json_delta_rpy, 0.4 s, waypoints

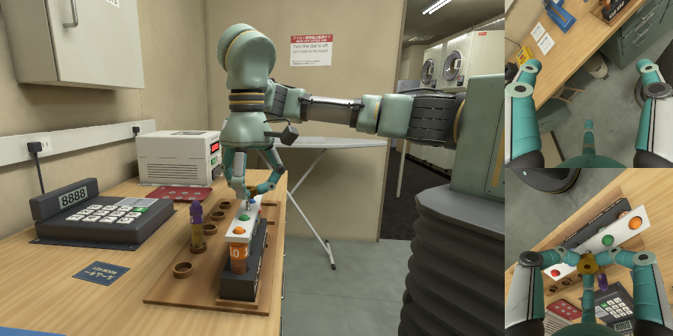R 443 -292 146, 0 0 -100, 98 -19 0, 24, tips 0 -22 132, 17 9 132, -17 9 132. L 379 179 265, 48 -55 -68, -78 -62 -4, 142, tips 0 82 147, 71 -41 147, -71 -41 147. Base. Camera 646 121 308, -44 -86 -23, -89 46 0

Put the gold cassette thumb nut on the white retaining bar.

{"right": {"position": {"x": -0.4, "y": -1.7, "z": -0.2}, "grip": 0.06, "thumb": {"thumb_x": 0.0, "thumb_y": 6.5, "thumb_z": -3.4}, "index": {"index_x": -6.2, "index_y": -5.4, "index_z": -4.0}, "middle": {"middle_x": 7.0, "middle_y": -6.5, "middle_z": -5.0}}, "left": {"position": {"x": -0.2, "y": -0.1, "z": 0.1}}}
